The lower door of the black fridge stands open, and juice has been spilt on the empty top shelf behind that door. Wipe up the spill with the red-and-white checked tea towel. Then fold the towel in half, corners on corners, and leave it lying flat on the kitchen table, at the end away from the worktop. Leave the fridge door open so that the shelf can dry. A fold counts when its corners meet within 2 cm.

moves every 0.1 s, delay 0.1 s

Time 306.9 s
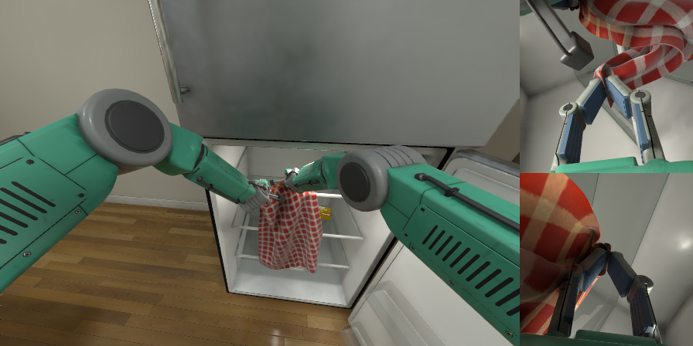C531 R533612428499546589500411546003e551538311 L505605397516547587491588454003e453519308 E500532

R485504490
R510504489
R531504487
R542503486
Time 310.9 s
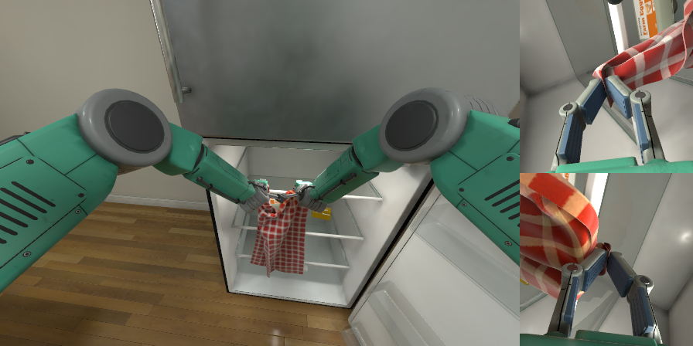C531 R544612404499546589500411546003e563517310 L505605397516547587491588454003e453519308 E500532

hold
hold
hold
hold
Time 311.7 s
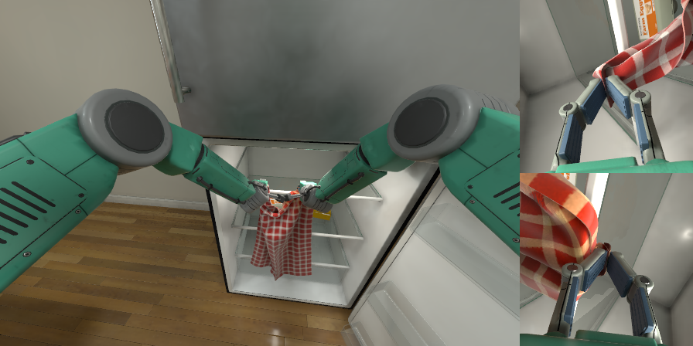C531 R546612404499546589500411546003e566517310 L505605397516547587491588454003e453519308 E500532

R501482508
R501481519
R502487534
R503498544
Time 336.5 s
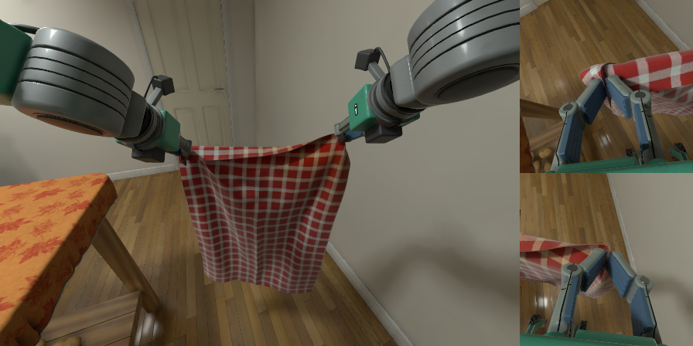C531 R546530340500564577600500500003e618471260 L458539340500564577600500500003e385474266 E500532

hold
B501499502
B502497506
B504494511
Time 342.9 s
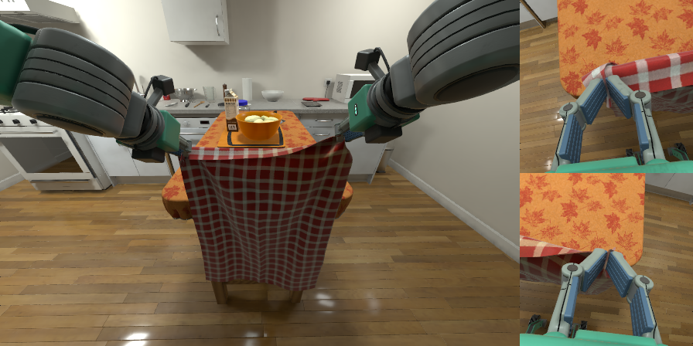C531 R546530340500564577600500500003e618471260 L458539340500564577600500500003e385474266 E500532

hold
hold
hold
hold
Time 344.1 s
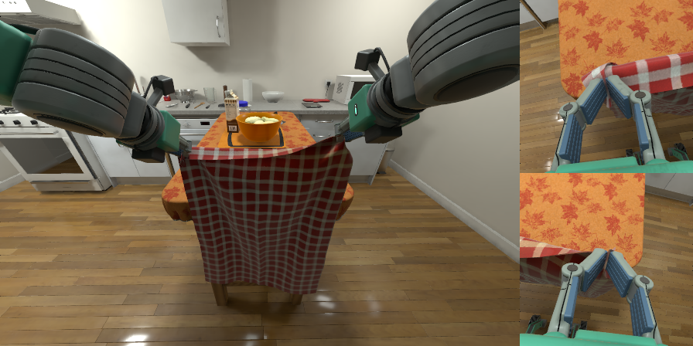C531 R546529340500564577600500500003e618471260 L458538340500564577600500500003e385474266 E500531

B548501505
B549501504
B542501504
B528501503
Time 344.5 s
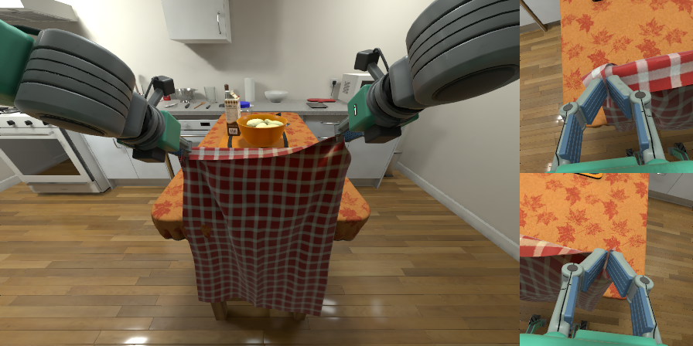C531 R546530340500565576600500500003e618471257 L458539340500565576600500500003e385474263 E500532

B513500501
hold
hold
hold
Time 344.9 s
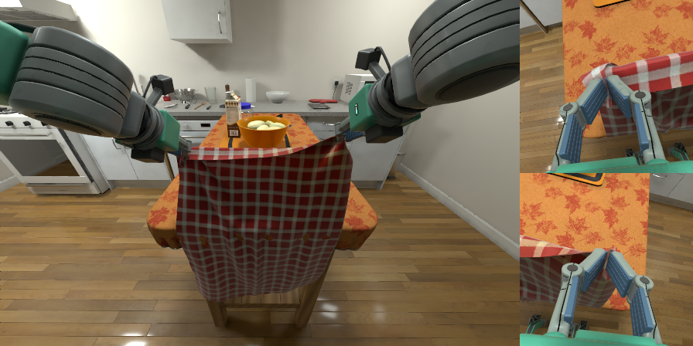C531 R546530340500564577600500500003e618471260 L458538340500564577600500500003e385474266 E500532

hold
hold
hold
hold
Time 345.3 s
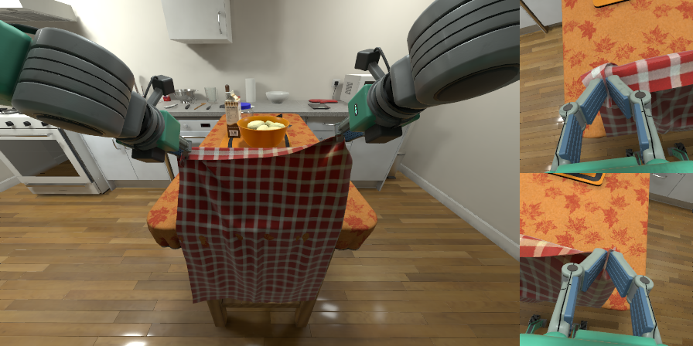C531 R546530340500564577600500500003e618471260 L458539340500564577600500500003e385474266 E500532

hold
hold
R500498500 L500498500
R500496504501500500500 L500497505501500500500
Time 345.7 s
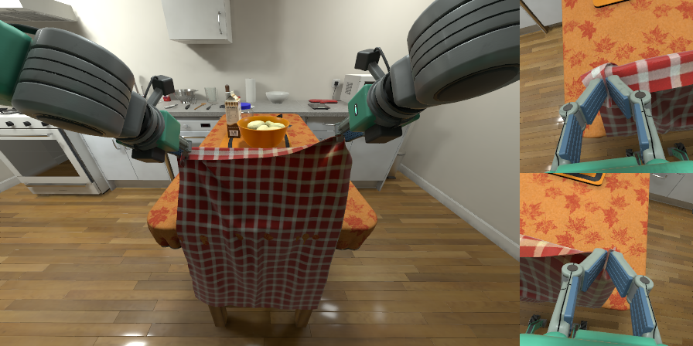C531 R546530340500564577600500500003e618471260 L458539340500564577600500500003e385474266 E500532

R500494511502500500500 L499495511502500500500
R500491522503500500500 L499491522503500500500
R500488532505500500500 L499488531505500500500
R500485540506500500500e491505518 L498486540506500500500
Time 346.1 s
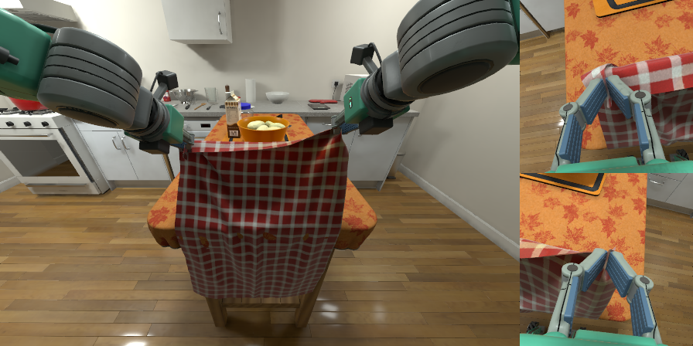C531 R546527348500562579600500500003e617471262 L458536348500562579600501500003e386475268 E500532

R500482545507500500500e490507521 L498484546507500499500
R500481548508499500500 L498483548508500499500
R500481548508499500500 L498483547508500500500e510510520
R500481547509500500500 L498482547509500500500
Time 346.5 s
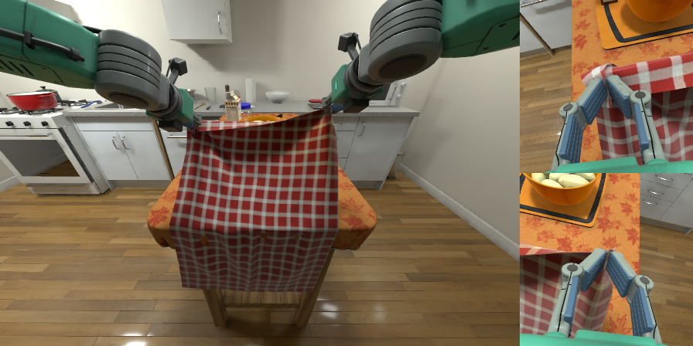C531 R547520368500554584600500500003e612473269 L457530368500554584600500500003e390477274 E500532

R500481548509500500500 L499481548509500500500
R500481548510500500500e484511524 L499481548510500500500
R500481548510500500500e484514526 L500481548510500500500
R500482548510500500500 L500482548510500500500
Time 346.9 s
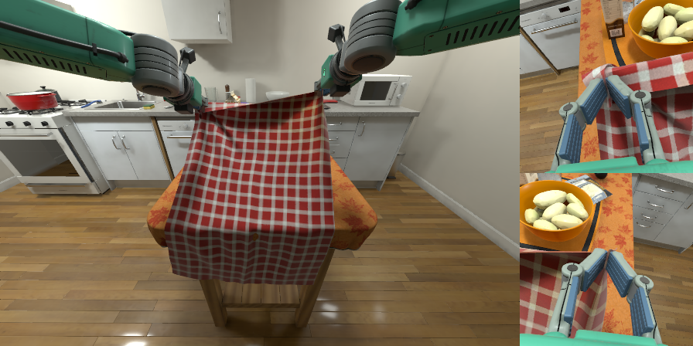C531 R547513390501543590600500499003e605477278 L456523390500543590600500500003e396481282 E500532

R500481548511499500500 L500481547511500500500
R500481547511499500500 L500481547511500500500
R501481547510500500500 L500481547510500500500e523523526
R500481548510500500500 L500481548510500500500
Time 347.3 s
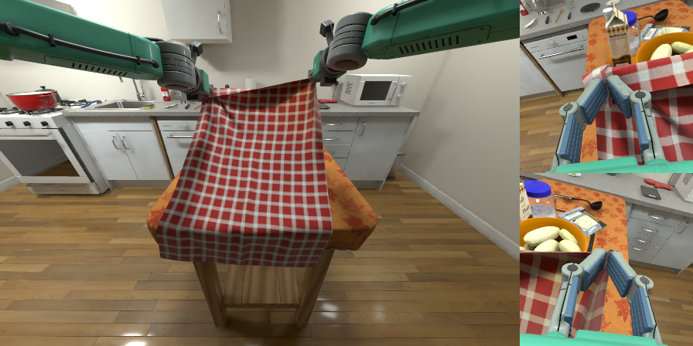C531 R547506411500530595600500500003e596483288 L456516412500530595600500500003e404486291 E500532

R500481547511500500500 L500481547510500500500
R500483541510500500500 L500482541510500500500
R500485534508500500500 L500485534509500499500
R500488523506500500500 L500488523506500500500
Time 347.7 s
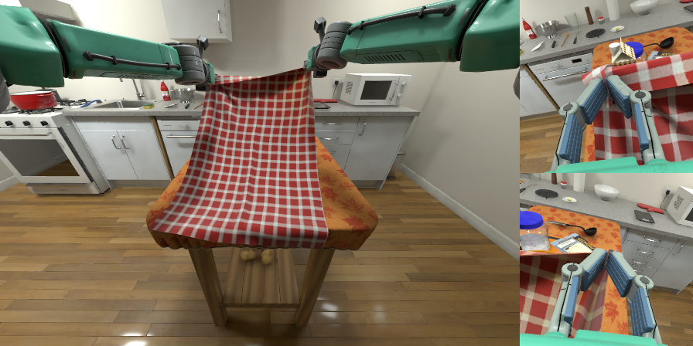C531 R547499431501517598600500500003e583493299 L457509432500517599600500500003e416496301 E500532

R500492514505500501500 L500492514504500500500
L500494504
R500497498 L500497499
hold
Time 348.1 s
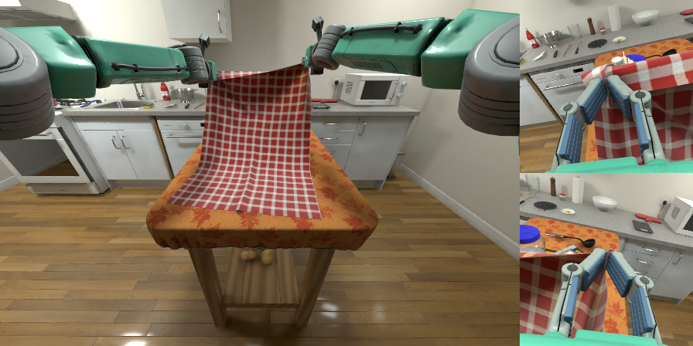C531 R547496438500512599600500499003e575500303 L456506438500512599600500500003e423502304 E500532

hold
hold
L500499497
hold
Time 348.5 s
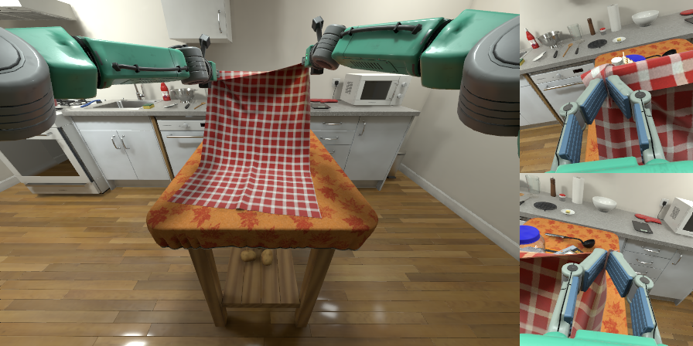C531 R547496438500512599600500499003e575500304 L457506438500512599600500500003e424502305 E500532

R500499495
hold
hold
hold
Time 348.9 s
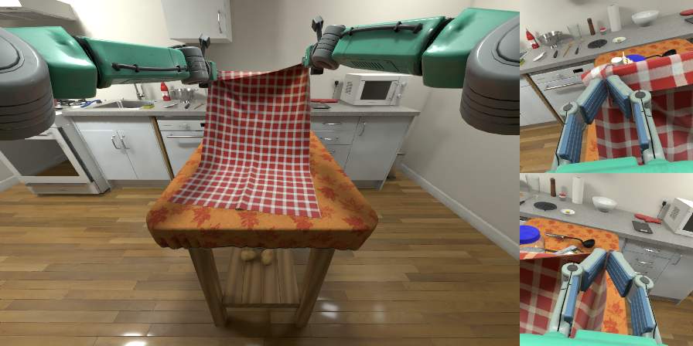C531 R547496437501512599600500499003e575500303 L457506438500512599600500500003e424502305 E500532

hold
R500502493499500500500 L499501496498501500500
R499505489498501500500 L498503494496501500500
R497509483496502500500e508495497 L496506492492502501500
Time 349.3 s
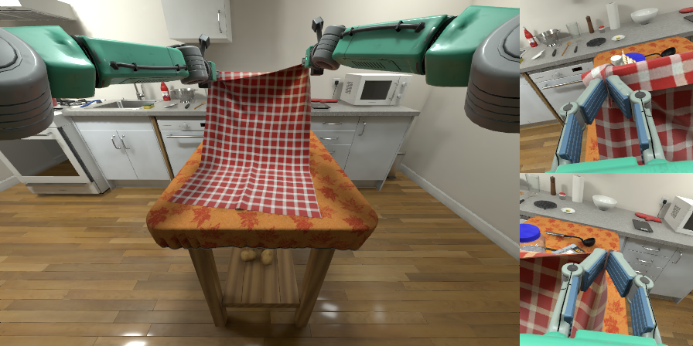C531 R547497436501513599600500499003e576499303 L456507438501515599600500499003e423502304 E500532

R496513478494503500500e509493496 L494510490489503501500
R496517474493504500500e509490494 L493513488486504501500
R494520472492505500500 L493515486483505501500
R495521471492506501500 L492516485482505501500
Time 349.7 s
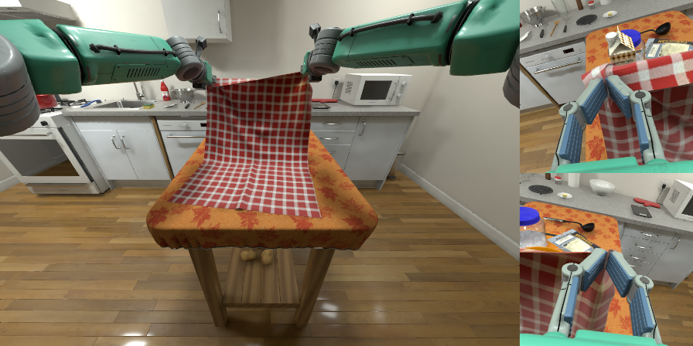C531 R545504427506522597600500494003e581493299 L454512434505532594600501494003e419501304 E500532

R494522470492505501500 L493517484482505502500
R495523468492504500500 L493519479482505502500
R496525465492504500500 L493521473483504502500
R495527461492503501500e510494494 L493523465483502502500
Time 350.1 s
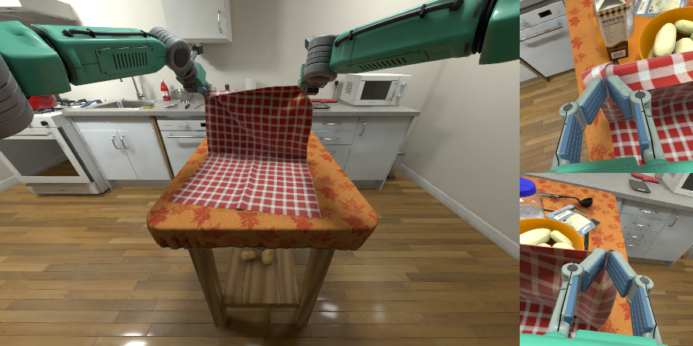C531 R542515414512532594599500487003e585487294 L451521427511557582599500486003e414502304 E500532

R495528459492502501500 L493525459482500503500e481499495
R496529458493501501500 L492526456482500503500e481498495
R496530458494500501500 L492527455482500503500e482498493
R496530458494500501500 L492528455481500503500
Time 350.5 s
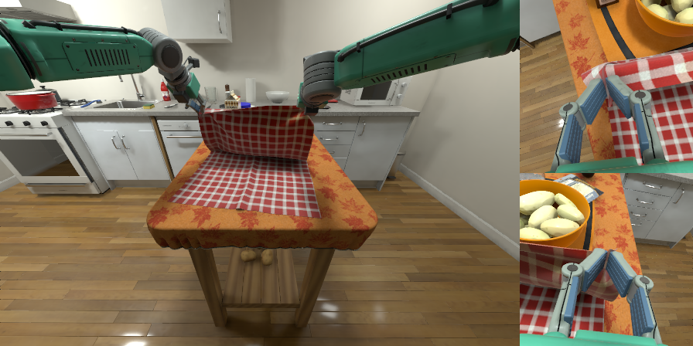C531 R539528396513542590599500486003e590483290 L448533410510576564599500485003e404499300 E500532

R496531458493501501500 L492528456482499503500
R497530461494501501500 L493527459483499503500
R497530464495501500500 L493527461484500503500
R497530468495501500500 L493527464485500503500e492507501
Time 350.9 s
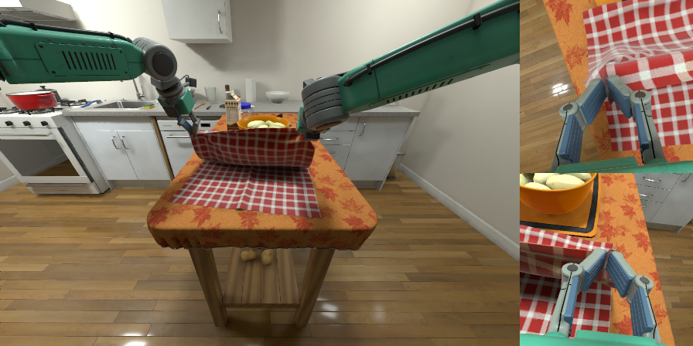C531 R537540381512548587599500486003e594480287 L446544393507589546599500485003e397498296 E500532

R497529471496501500500 L493526468486499503500e493509502
R498529472497500500500e500508507 L494526470486499503500e495509503
R499529473497500500500 L494526470487499503500
R499529473497501501500 L494526470487499503500
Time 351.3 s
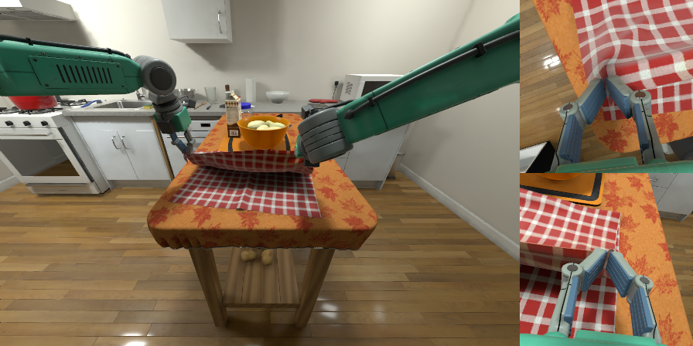C531 R535555366512553584599500486003e594481288 L443557377504597523599499485003e392500295 E500532

R498528473497501500500 L494525471488499503500
R498526476497501500500 L494523474489499502500
R499522480 L495520477490500502500
R501515485498500500500 L496514484493500502500e499509504
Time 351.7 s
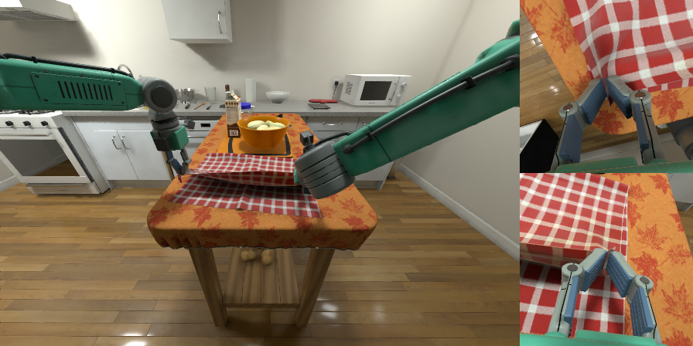C531 R534566356512556582599500486003e592483291 L441568365502600506599499485003e389502295 E500532

R501510490 L497508489496499502500e499508504
R502505495 L498504495e501505503
R502501498
hold
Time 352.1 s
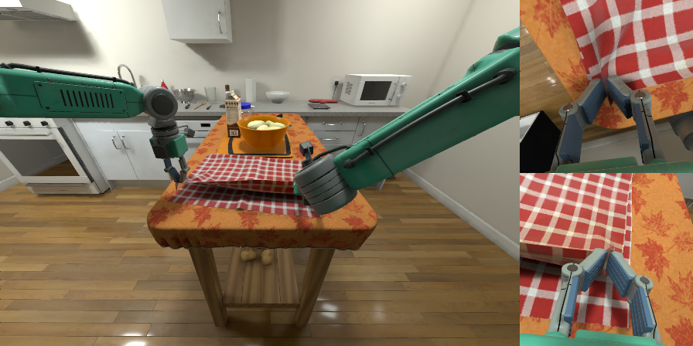C531 R533570352511557581599500486003e591485292 L441572362501600500599499485003e388504295 E500532

L499498499
hold
hold
R503495505 L499495505502500501500
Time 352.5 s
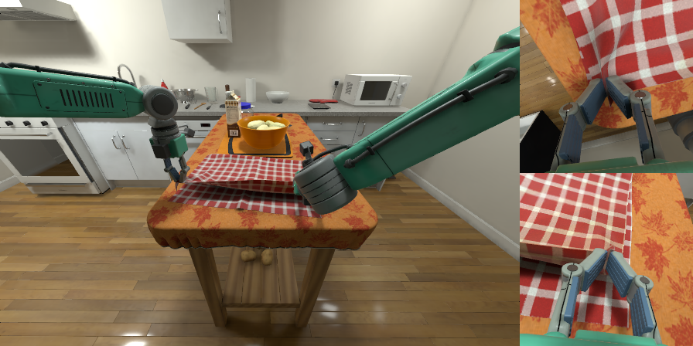C531 R533570352511557581599500486003e591485292 L441571361501600500599499485003e388504295 E500532

R504489510 L501490511504500501500
R506481517501501500500 L503483518508499500500
R507474524502501500500 L505476525511499500500
R507467531503501499500 L507470532513499500500
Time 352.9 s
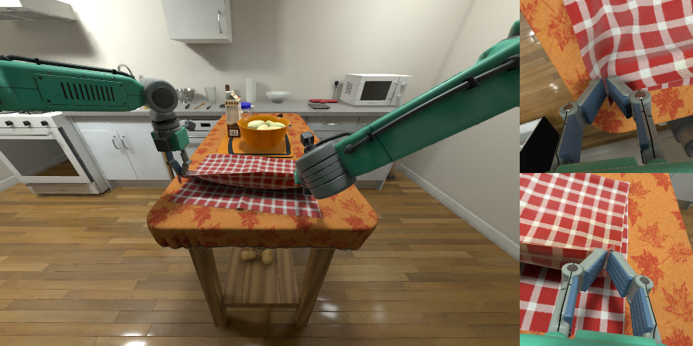C531 R534564358512556582599500486003e592483290 L442566367502600507599499485003e390503295 E500532

R508462535503501499500e505497497 L508465538515499499500e515495506
R509460537503501500500e505499498 L508464540517499499500e515497506
R509460538504500500500e502499498 L508464539517499499500
R508460537504500499500e499500500 L508463539517499499500
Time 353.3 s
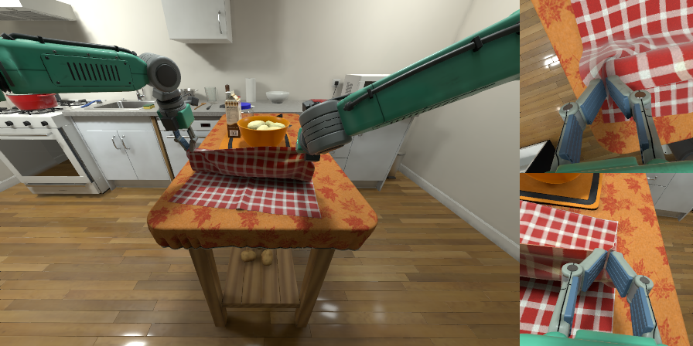C531 R537549373513553584599500485003e594481288 L445553383504596528599500485003e395500297 E500532

R508459537505500499500 L507462540518499498500
R508460538505500499500 L507462540518500498500
R507460538506500499500 L507462540519500498500
R507460538506500500500 L506462541519499498500
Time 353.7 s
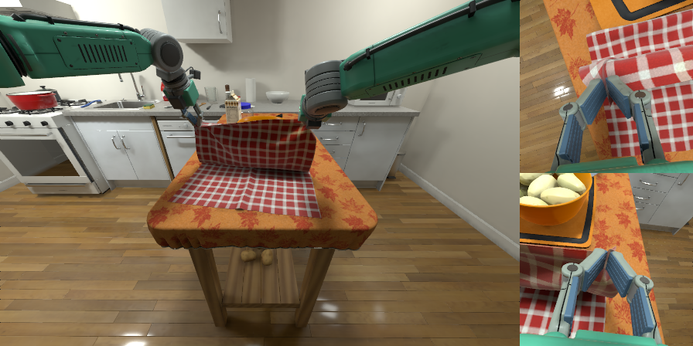C531 R540532390514547587599499485003e593480287 L449537401508586550599500485003e403498299 E500532

R507462538506500500500e489510512 L506463541519499498500
R507466539506500499500e487514515 L506467542519499498500
R507472541507500499500e484517517 L506472543518499499500
R507480539507500499500e483519519 L506482541516500499500
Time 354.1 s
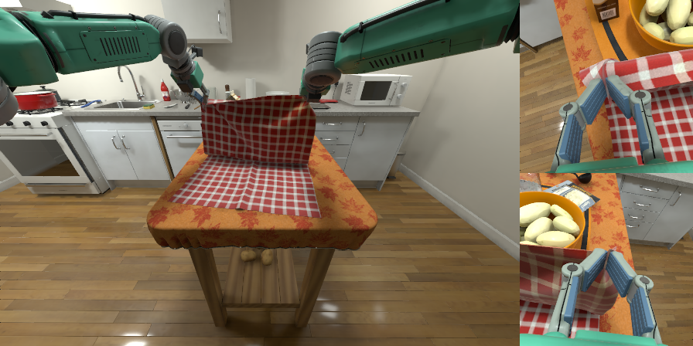C531 R542518407514540590599500485003e589483291 L451523419510571570599500486003e413499302 E500532

R507490536505500499500 L506490538514500499500
R506499526504500500500 L503500527510499499500
R504506514503500500500 L501507513506499500500
R501509498501500500500 L499509497502499501500
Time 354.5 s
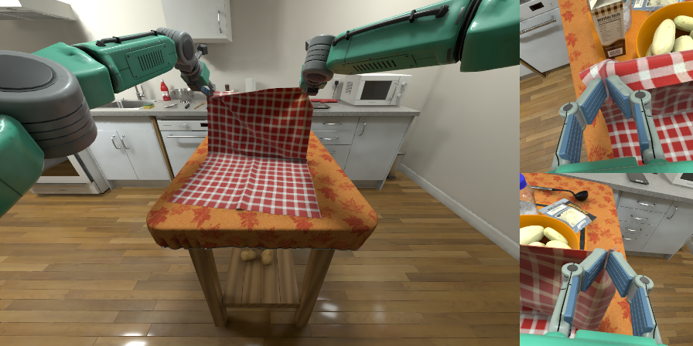C531 R544516420514535593599500485003e582490297 L453522434512559580599500485003e429509308 E500532

R498512485499500500500 L497512482497499501500
R496516474497500500500 L494516470492500501500e464489493
R495522466496500500500 L493521462488500501500e467491492
R495526462495501501500 L493525457485499502500e472492491
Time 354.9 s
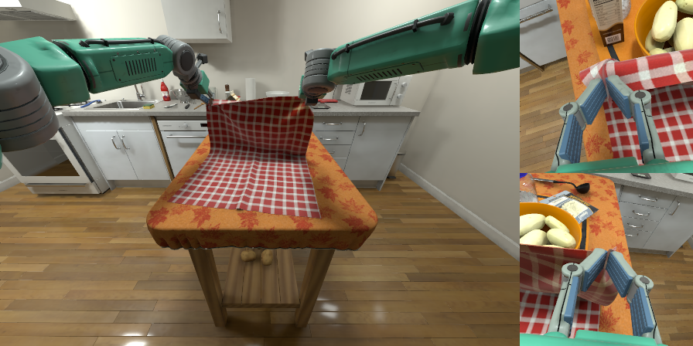C531 R543523413514537592599500485003e585489296 L452528426511564576599501486003e418506306 E500532

R495529459494501501500 L493526454483499503500
R495530457493500501500e511496495 L492527453481500503500
R495530457493500501500e510498496 L492527453481500503500
R495530459494501501500e506499497 L493527455482500503500
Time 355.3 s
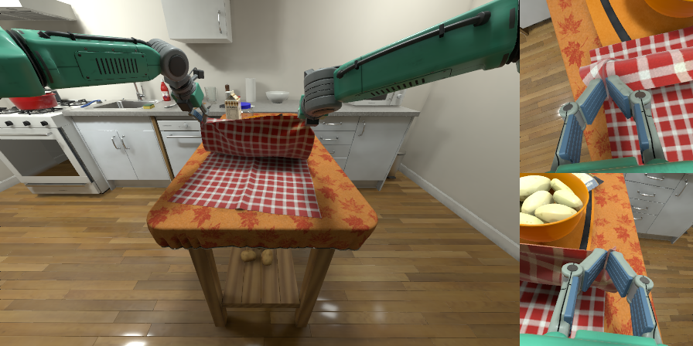C531 R541536395513544589599500485003e591484291 L449541407508581558599501486003e405501301 E500532

R495529461494501501500e503500499 L493526458483499503500
R495527463495500500500e502500500 L494525460483499503500
R496527466496500500500e500502502 L494524463484499503500
R496527469496501501500e499504504 L494524465486500502500
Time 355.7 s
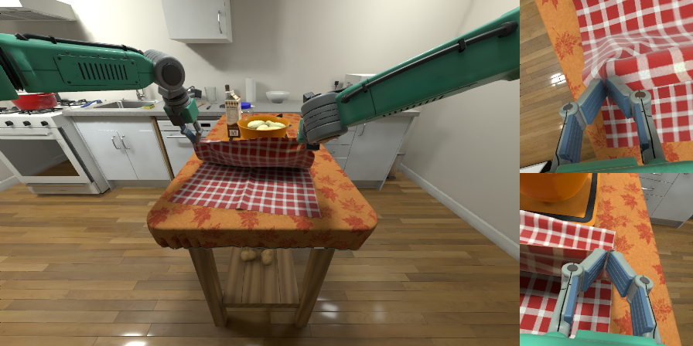C531 R538549379513551585599500486003e594483289 L447552389504593536599501486003e398500298 E500532

R496527470496501501500 L494523466486500502500
R496526470497500500500 L495523466486499503500
R497525470497500500500 L495523466487499503500
R497523472 L495521469488500502500e494509502
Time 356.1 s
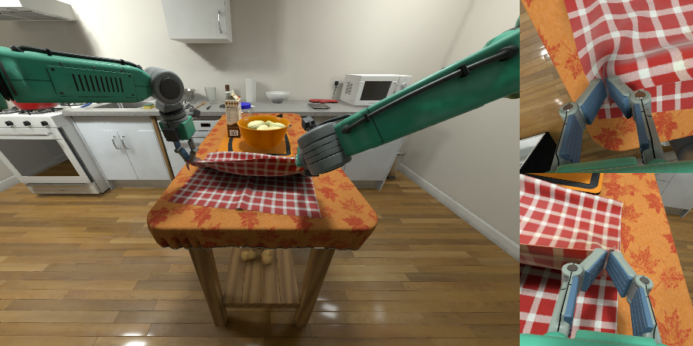C531 R536561366513555583599500485003e594484290 L445563375502599516599501486003e394501297 E500532

R497520475498501500500 L495517473489500502500e495510503
R498516481498501500500 L496514479491499502500
R499510487 L498509485494499501500
R500504492499500500500 L499504491497500501500
